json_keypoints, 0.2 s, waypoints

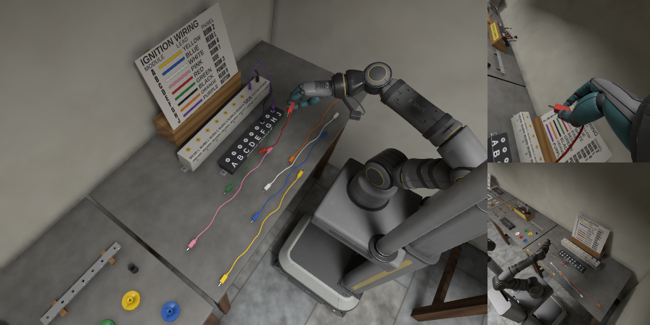R 367 100 1270, 51 22 -84, 65 54 53, 2, tips 13 29 104, 13 49 105, 6 38 52. Base. Camera 149 630 1873, 31 -43 -85, -81 -59 1
{"arm": {"points": [306.6, 74.4, 1369.9, 360.3, 94.6, 1263.9, 374.3, 106.1, 1275.4], "thumb": [13.2, 29.3, 103.7], "index": [13.3, 48.6, 105.0], "middle": [5.8, 38.2, 52.4]}, "base": [0.0, 0.0, 0.000]}

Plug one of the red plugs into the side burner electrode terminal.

{"arm": {"points": [313.5, 106.0, 1379.5, 367.9, 126.9, 1274.2, 380.9, 137.6, 1284.9], "thumb": [15.8, 50.9, 94.0], "index": [18.3, 25.7, 94.0], "middle": [5.8, 38.2, 52.2]}, "base": [0.0, 0.1, 0.000]}
